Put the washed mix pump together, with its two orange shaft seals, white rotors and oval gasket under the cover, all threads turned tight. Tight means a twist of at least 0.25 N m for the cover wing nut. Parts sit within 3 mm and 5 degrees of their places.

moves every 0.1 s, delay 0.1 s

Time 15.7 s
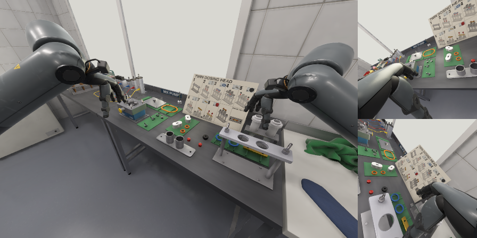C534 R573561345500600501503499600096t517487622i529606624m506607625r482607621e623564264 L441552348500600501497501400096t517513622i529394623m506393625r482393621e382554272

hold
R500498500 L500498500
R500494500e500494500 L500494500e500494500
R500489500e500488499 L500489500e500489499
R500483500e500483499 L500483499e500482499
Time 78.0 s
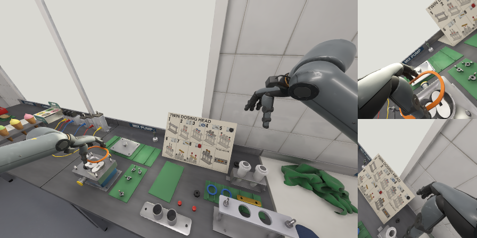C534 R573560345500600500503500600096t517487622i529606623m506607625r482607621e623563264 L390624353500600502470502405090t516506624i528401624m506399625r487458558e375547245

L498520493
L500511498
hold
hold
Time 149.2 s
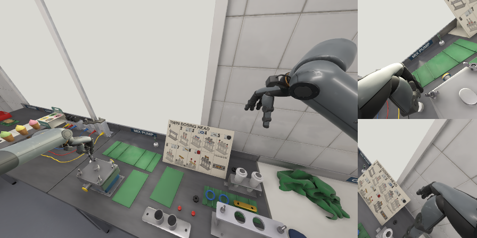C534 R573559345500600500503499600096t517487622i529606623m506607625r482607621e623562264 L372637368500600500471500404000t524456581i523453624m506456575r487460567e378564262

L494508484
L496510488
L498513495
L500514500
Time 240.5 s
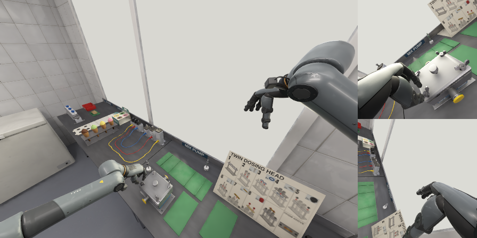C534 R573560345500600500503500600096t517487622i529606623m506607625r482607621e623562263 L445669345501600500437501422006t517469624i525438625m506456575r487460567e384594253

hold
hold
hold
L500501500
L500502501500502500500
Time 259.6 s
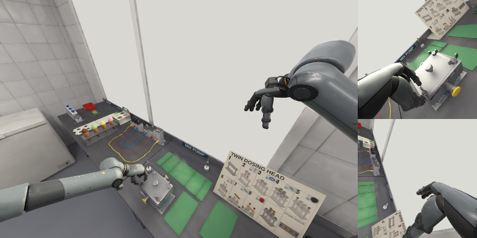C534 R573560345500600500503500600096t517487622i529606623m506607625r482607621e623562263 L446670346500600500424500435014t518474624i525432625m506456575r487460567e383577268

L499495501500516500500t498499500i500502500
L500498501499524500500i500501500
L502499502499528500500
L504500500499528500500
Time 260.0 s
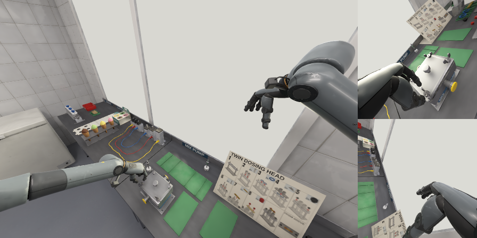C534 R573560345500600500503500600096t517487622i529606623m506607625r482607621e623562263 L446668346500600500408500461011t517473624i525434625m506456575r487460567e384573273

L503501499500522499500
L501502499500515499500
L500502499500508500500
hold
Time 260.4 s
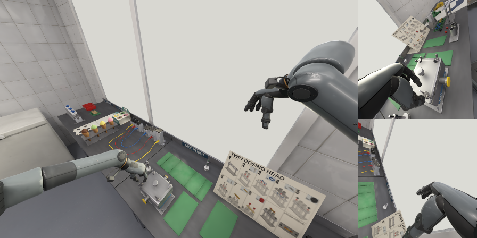C534 R573560345500600501503499600096t517487622i529606623m506607625r482607621e623562263 L446669346501600500401501483011t517473624i525434625m506456575r487460567e387577276

hold
L500500500499501500500t500497500i500502500
Lt500496499i500503499r500500499
L499500500500493500500t501487496i499512496m500500498r500500498
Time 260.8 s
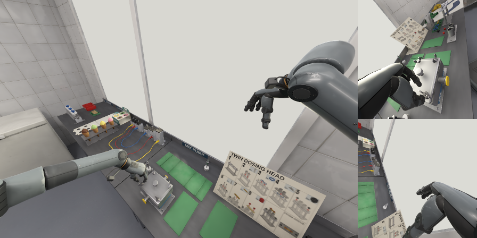C534 R573560345500600500503500600096t517487622i529606623m506607625r482607621e623562263 L446669346500600500401500485008t517471624i525436625m506456575r487460567e388577276

L499500500500484500500t500498500i500501500m500500501r500500499
L499500499500484500500t500492498i499507498m500500499r500500499
L499500499501488500500t501486495i499512495m500500497r500500497
L499500500501490500500t500502501i500498501m500500501r500500501
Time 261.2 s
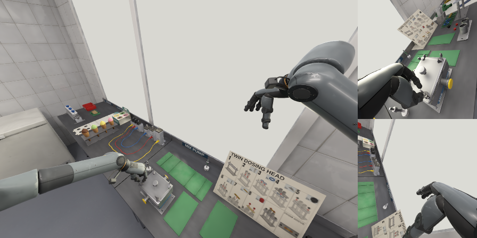C534 R573560345500600500503500600096t517487622i529606623m506607625r482607621e623562263 L446669346500600500406500467000t517463622i524443622m506456574r487460565e386575274

L500501500500491500500t499510503i500491504m500500502
L500500500500491500500
L500500500500490501500
L500500500500490501500
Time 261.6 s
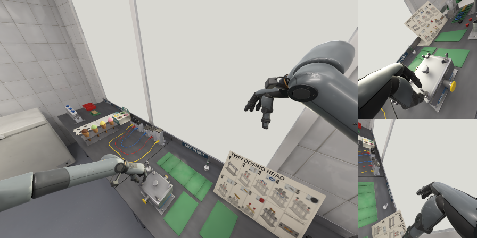C534 R573560345500600500503500600096t517487622i529606623m506607625r482607621e623562263 L446669346500600500412500452006t517469624i525438625m506456575r487460566e384573272

L499501500500491500500
L499501499500491500500
L499500499500490500500
L500500500501490500500
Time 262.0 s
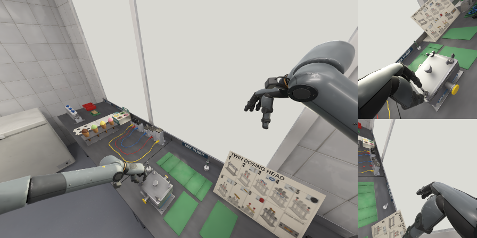C534 R573560345500600500503500600096t517487622i529606623m506607625r482607621e623562263 L446669346500600499419499442006t516470624i525438625m506456575r487460566e383573271

L500501500501491500500
L500501499500491500500
L500500500500490500500
L500500500500490500500
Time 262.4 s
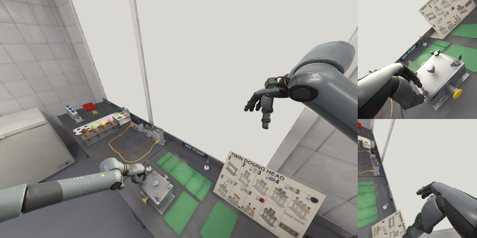C534 R573560345500600500503500600096t517487622i529606623m506607625r482607621e623562263 L446669346500600500428500431006t516470624i525438625m506456575r487460566e382576268

L499500500500490500500
L499501500500490500500
L499501499500491500500
L500500499501491500500
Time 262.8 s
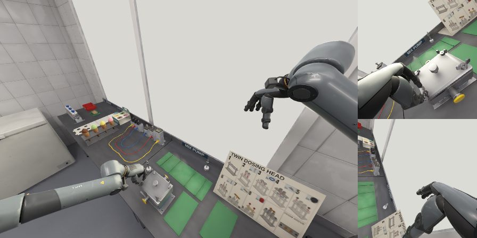C534 R573560345500600500503500600096t517487622i529606623m506607625r482607621e623562263 L445670346500600499439500421006t516470624i525438625m506456575r487460566e382581264

L500500500501490500500
L500501500500491500500
L500500500500491500500
L500500499500490500500e501508495
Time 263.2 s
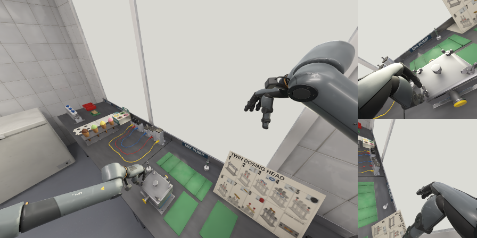C534 R573560345500600500503500600096t517487622i529606623m506607625r482607621e623562263 L445670346500600500450500413006t516470624i525438625m506456575r487460566e382585260

L499501499500490500500
L500501499500491500500
L500500500500491500500
L500500500500491501500
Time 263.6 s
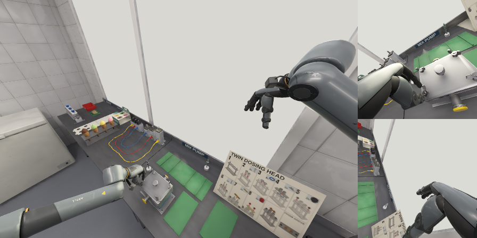C534 R573560345500600500503500600096t517487622i529606623m506607625r482607621e623562263 L445670346501600500464500407006t516470624i525438625m506456575r487460566e383589257

L500500500500491501500
L500501499500490500500
L499501499500490500500
L500500499500491500500
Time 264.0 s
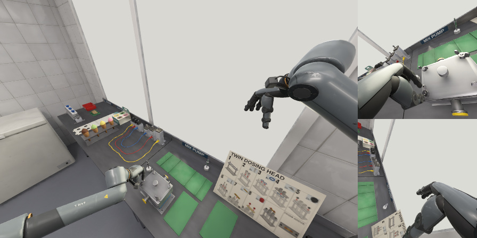C534 R573560345500600500503500600096t517487622i529606623m506607625r482607621e623562263 L445670345501600499478499403006t516470624i525438625m506456575r487460566e384593255

L500500499500491500500
L500500500501490500500
L500501500501490501500
L500501499500491501500
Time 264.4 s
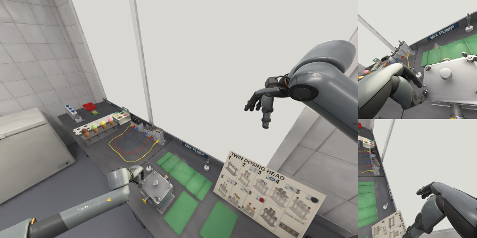C534 R573560345500600500503500600096t517487622i529606623m506607625r482607621e623562263 L445670345500600500493500400006t516470624i525438625m506456575r487460566e386598253

L500500500500491500500
L500500500500490500500
L500501499500491500500
L500502499500493500500
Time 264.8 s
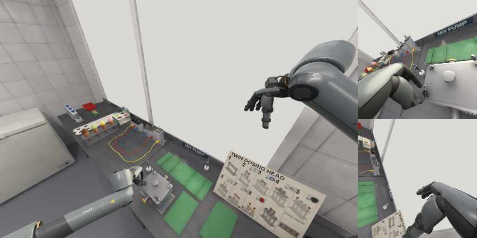C534 R573560345500600500503500600096t517487622i529606623m506607625r482607621e623562263 L445670345500600500506500400006t516470624i525438625m506456575r487460566e388601253

L500505500500494500500
L500510500
L500513500500502500500
L500509500500515500500
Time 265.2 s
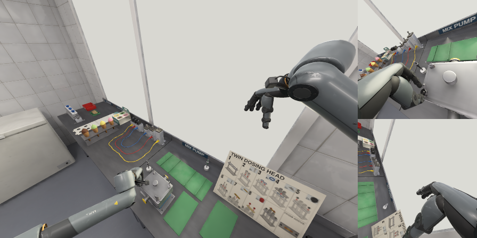C534 R573560345500600500503499600096t517487622i529606623m506607625r482607621e623562263 L445673345501600500512500401006t516470624i525438625m506456575r487460566e390604252

L500503501500528500500e485476508
L500500501500534500500
L500500501499536499500
L501500501499536499500t498498499i500502499
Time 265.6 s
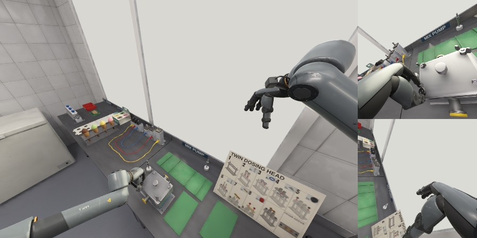C534 R573560345500600501503499600096t517487622i529606623m506607625r482607621e623562263 L445675346500600500473500404009t519471624i525436626m506456575r487460566e386596255

L501500501500535499500
L502500500500530499500t496497499i500504499
L502500500500525500500t496497499
L501500499499523500500t496493498i499507498m500500499r500500499
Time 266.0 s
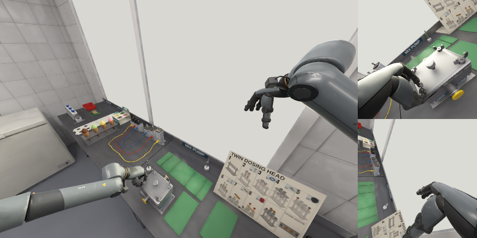C534 R573560345501600500503500600096t517487622i529606623m506607625r482607621e623562263 L445675346500600500432500427010t521472624i525436625m506456575r487460566e383581266

L500499499499517500500t496488497i499511497m500500497r500500497
L500500499500511500500t497486496i499514495
L501499499500509500500t496485496i499515495m500500497r500500497
L501499499500508500500t496486496i499514495m500500497r500500497
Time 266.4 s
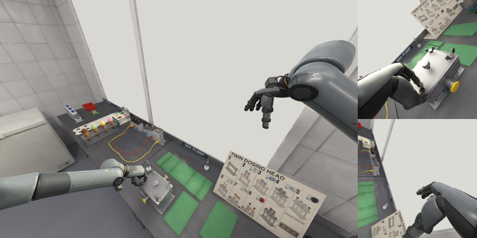C534 R573560345500600500503500600096t517487622i529606623m506607625r482607621e623562263 L445675346500600500418500442009t523471624i525436625m506456572r487460564e385571275

L501499498499508500500m500500497r500500497
L501499498499508500500
L502500498500508500500m500500497r500500497
L502499498500508500500
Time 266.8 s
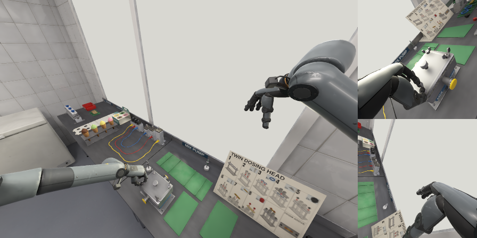C534 R573560345501600500503500600096t517487622i529606623m506607625r482607621e623562263 L445675346500600500413500450008t524471624i525436625m506456569r487460560e387571277

L501499498500508500500t495485496i499515495m500500497r500499497
L501499498500509500500i499516495m500500497
L501499497499510500500r500499499e501510497
L501500497499511500500i499515495m500499498r500499499
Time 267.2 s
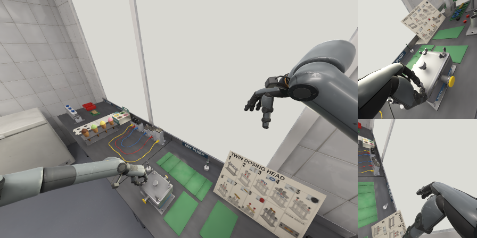C534 R573560345500600500503500600096t517487622i529606623m506607625r482607621e623562263 L445675346500600500409500459008t525471624i525436625m506456565r487459557e387572277

L501500497499512500500t494487496i499514495r500498499
L500499499500500500500
hold
Li499513496
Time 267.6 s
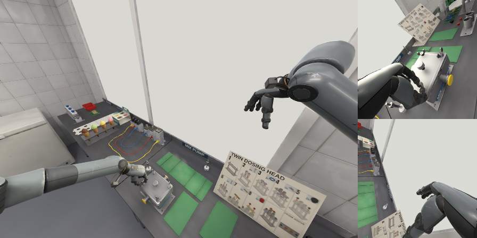C534 R573560345500600500503500600096t517487622i529606623m506607625r482607621e623562263 L445675346500600500407500463009t524471624i525436625m506455564r486457556e387575277

L500499499500501500500
hold
hold
L500499499500495500500t496490497i499511496m500500501r500501501
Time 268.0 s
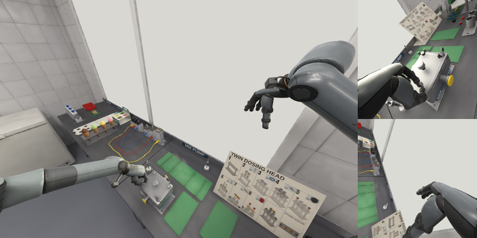C534 R573560345500600500503500600096t517487622i529606623m506607625r482607621e623562263 L445675347500600500407500462009t524470624i525436625m506455564r486457556e387575277

L499500499500486501500t496496499i500506498m500501505r500502505
L498499499501481501500t495502500i500500499m500501509r500501507
L500498499501479500500t494503500i500497500m500499507r500500507e492503486
L501496499500479499500t494504500m500500506r500501505e491519476
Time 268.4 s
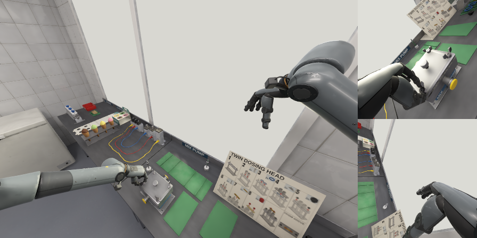C534 R573560345500600500503500600096t517487622i529606623m506607625r482607621e623562263 L445675347499600500420499440009t520472624i525436624m506456571r487458563e385573274

L501495499500478499500t495502500i500498501r500501504e492529469
L499493499501476500500t498501500r500501502
L499490499501474500500t501500500m500500501
L500484500501477500500
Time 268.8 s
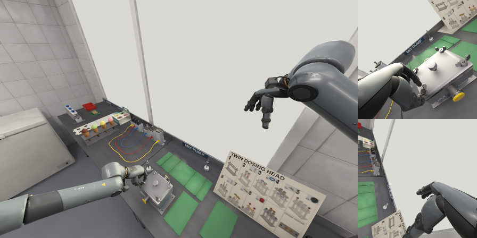C534 R573560345500600500503500600096t517487622i529606623m506607625r482607621e623562263 L445672346500600499446500416012t516474623i525434625m506456575r487460566e383585261

L501481500501485500500
L504480498500488501500
L509480496500484501500
L516483494500478500500
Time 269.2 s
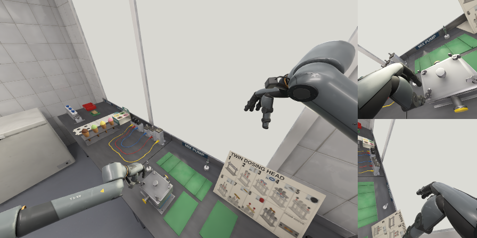C534 R573560345500600500503500600096t517487622i529606623m506607625r482607621e623562263 L446664345500600500464500407012t517474623i525434625m506456575r487460566e382586257

L524490494500472500500
L531497495500470501500
L535502497500468501500
L536506499500468501500e544541517
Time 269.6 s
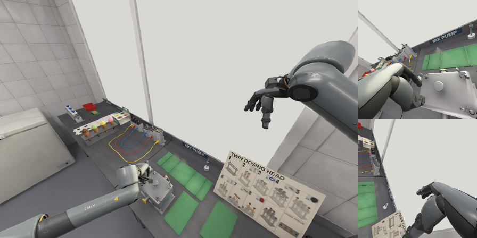C534 R573560345501600501503499600096t517487622i529606623m506607625r482607621e623562264 L457660343500600500505500400012t517474623i525434625m506456575r487460566e388599257

L537507500500468501500e549536520
L537507499500468501500e554532520
L537507498500468501500e558528518
L536507497500469501500e558522515
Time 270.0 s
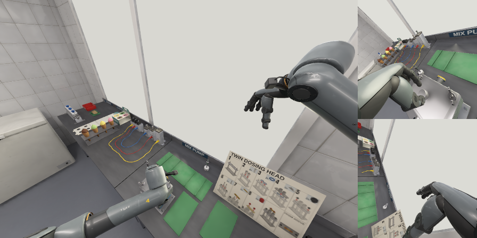C534 R573560345501600500503500600096t517487622i529606623m506607625r482607621e623562263 L472663343500600500551500414012t517474623i525434625m506456575r487460566e409615264

L532507497500473501500e553515512
L527509497500479500500e543509508
L519510498500488500500
L511509498500494500500
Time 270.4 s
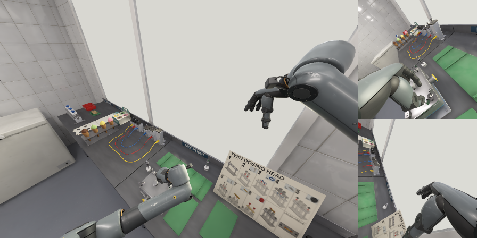C534 R573560345500600500503500600096t517487622i529606623m506607625r482607621e623562263 L484667342500600499578499438012t517474623i525434625m506456575r487460566e431622270

L504505499
hold
hold
hold
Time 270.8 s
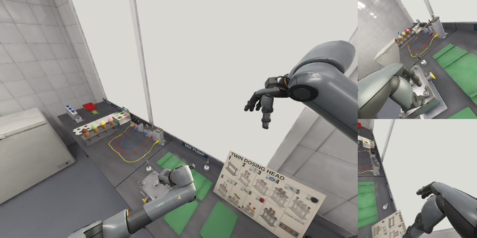C534 R573560345501600501503499600096t517487622i529606623m506607625r482607621e623562263 L487669342500600500580500441012t517474623i525434625m506456575r487460566e435623270

L499506501500501500500t500496500i500504500
L498512501t500493499i499508498m500500499
L498515500500499500500t500499500i500503500m500500501
L499515499501500500500t500497499i500505499m500500499
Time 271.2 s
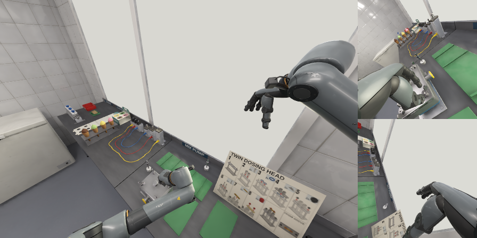C534 R573560345500600500503500600096t517487622i529606623m506607625r482607621e623562263 L486672342500600500580500440005t517469623i525439624m506456575r487460566e435623270

L499509500501512500500t501489497i499511496m500500497r500500498
L499503501500525500500t500500501i500498500m500499500r500500501
L499501500500532500500m500500501r500500501e464490501
L498501501500534499500t499502501i500495501m500500502
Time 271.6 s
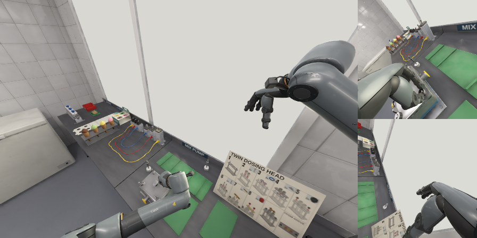C534 R573560345500600500503500600096t517487622i529606623m506607625r482607621e623562263 L486675342500600500564501423005t518469623i525440624m506456574r487460566e430622269

L498500502499534499500
L499500501499534500500i500499501
L499501501500534500500e468480503
L499501502500534499500t497498499
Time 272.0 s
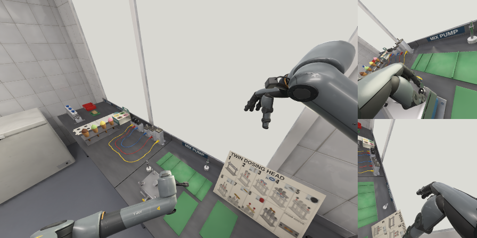C534 R573560345500600500503500600096t517487622i529606623m506607625r482607621e623562263 L486675342499600500518500402009t519471624i525436625m506456575r487460567e415617269

L499500502500534499500
L499500501500534499500t496497499i500502499
L499500502500534499500i500503499
L499500502499534500500t495497499e483470517
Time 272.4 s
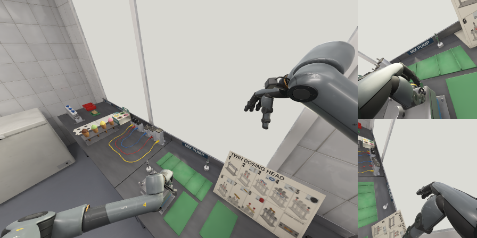C534 R573560345500600501503499600096t517487622i529606623m506607625r482607621e623562263 L486675343500600501469501405009t519471624i525435626m506456575r487460567e404608271

L500500502499535500500i500504499
L500500502499535499500i500505499
L500500501499535499500t494497499i499506499
L501500501500534499500t494496499e506452537
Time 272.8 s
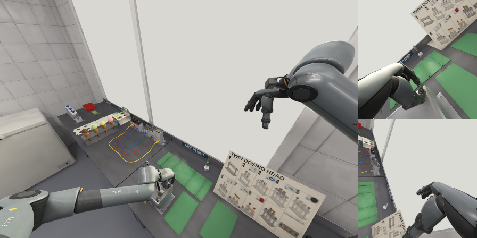C534 R573560345500600501503499600096t517487622i529606623m506607625r482607621e623562263 L486675343500600500427500432009t519471624i525434626m506456575r487460567e399595279

L500500501500526500500t493496499i499507498
L500500501500519500500i499508498
L501500500499516500500t491495498i499508497
L500500500499516500500t490494498i499509497e524463528
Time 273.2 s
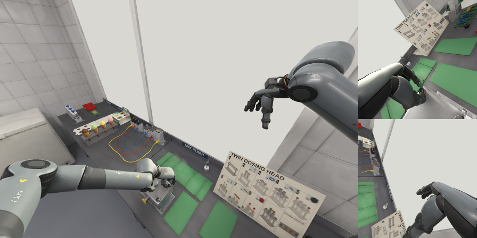C534 R573560345500600501503499600096t517487622i529606623m506607625r482607621e623562263 L486675344501600500407501463010t520472624i525435626m506456575r487460567e404575295

L499500501500515500500t489494498
L499500501501512501500t490495498i499508498
L500499500500509501500t495494498m500500499r500500499
L500499500500508500500t496491497i499511497m500500497r500500497
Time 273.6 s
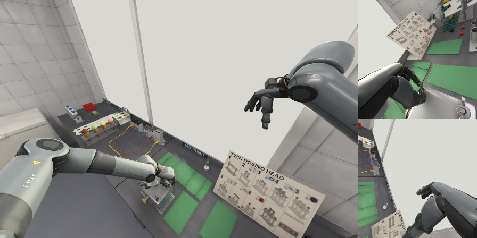C533 R573560345500600501503499600096t517487622i529606623m506607625r482607621e623562264 L486676344500600500403500477010t521471624i525434626m506456575r487460567e409567301

L500500500500509500500t496488497i499514496
L500500499500509500500t495486496i499515495m500500497r500500497
L500499499500509500500t494485496i498517495m500500497r500500497
L501500498499508500500m500500497r500500497
